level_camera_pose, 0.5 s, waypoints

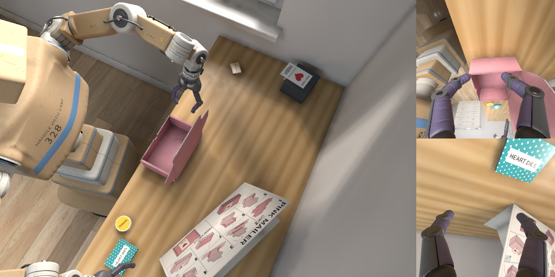R -254 1039 -104, 40 91 -11, 26 0 97, 120, tips 0 -69 146, 0 68 147. L -83 1033 530, -20 92 -34, 87 0 -49, 58, tips 0 38 146, 0 -37 147. Base. Camera 1152, 1 93 36, 100 -1 0
R437760224540591489526500597120t500500500i500500500 L479758382480592466587500451058t500500500i500500500 B500500500

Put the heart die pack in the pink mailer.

R437759225539591489526500597120 L480759383480592465587500451058 B521605423
